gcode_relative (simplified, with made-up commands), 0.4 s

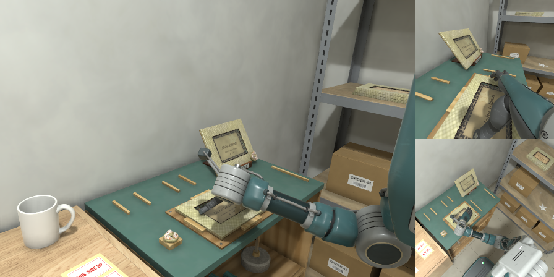R 547 -178 807, 57 -9 -82, -1 -99 10, 96, tips 15 -36 106, 21 130 107, 4 130 108, -13 131 104, -31 125 84. Base. Camera 55 446 1273, 63 -70 -34, -73 -68 5

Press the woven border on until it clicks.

G91 G1 X-0.7 Y0.2 Z-17.9
